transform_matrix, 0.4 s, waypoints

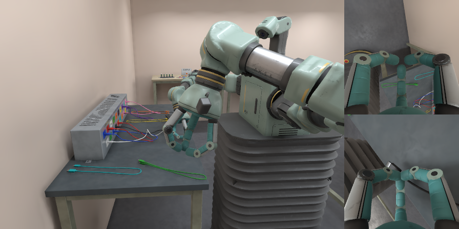R 359 -164 45, -13 52 -84, 19 -82 -54, 0, tips 0 -8 132, 7 2 132, -6 1 134. L 420 409 269, 35 13 -93, 87 32 38, 12, tips 0 14 132, 12 -7 132, -12 -7 133. Base. Camera 459 829 487, -4 -95 -30, -100 4 -2
right matrix: 0.973 0.192 -0.126 0.359 0.230 -0.820 0.524 -0.164 -0.003 -0.539 -0.842 0.045; gripper: 0.000; thumb: 0.000 -0.008 0.132; index: 0.007 0.002 0.132; middle: -0.006 0.001 0.134
left matrix: -0.344 0.869 0.355 0.420 0.939 0.320 0.126 0.409 -0.004 0.377 -0.926 0.269; gripper: 0.012; thumb: 0.000 0.014 0.132; index: 0.012 -0.007 0.132; middle: -0.012 -0.007 0.133
base: 0.000 0.000 0.000

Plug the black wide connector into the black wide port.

right matrix: 0.998 -0.059 0.030 0.388 -0.065 -0.833 0.549 -0.159 -0.007 -0.550 -0.835 0.121; gripper: 0.011; thumb: 0.000 0.007 0.120; index: -0.014 -0.008 0.113; middle: 0.017 -0.010 0.111
left matrix: -0.344 0.869 0.355 0.420 0.939 0.320 0.126 0.410 -0.005 0.377 -0.926 0.269; gripper: 0.013; thumb: 0.000 0.014 0.133; index: 0.012 -0.007 0.133
base: 0.000 0.000 0.001
